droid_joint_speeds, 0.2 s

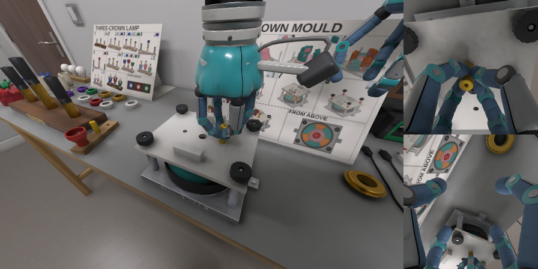R joints 65 67 -52 125 -87 98 110, 370 -257 191, 0 0 -100, -77 63 0, 70, tips 0 -41 123, 42 0 123, 0 42 123, -42 0 123. L joints 108 19 -100 102 -81 58 -67, 345 -36 114, 5 -5 -100, -97 -22 -4, 6, tips 0 7 122, 12 0 122, 0 -12 122, -7 0 121. Torso joints 495. Base. Head 0 38. Camera 162 0 251, 79 0 -62, 0 -100 0

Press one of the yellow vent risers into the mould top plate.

[0.00, 0.00, 0.00, -0.01, 0.00, 0.00, -0.01, 0.45, 0.000, 0.000, 0.000, 0.000, 0.000, 0.000, 0.000, 0.000, 0.000, 0.000, 0.000, 0.000, -0.05, -0.04, -0.04, -0.03, -0.06, -0.04, 0.02, 1.00, 0.000, -0.016, -0.021, -0.010, 0.000, -0.031, -0.005, 0.010, -0.031, 0.021, 0.005, -0.031, -0.001, 0.000, 0.000, 0.00, 0.00, 0.00]
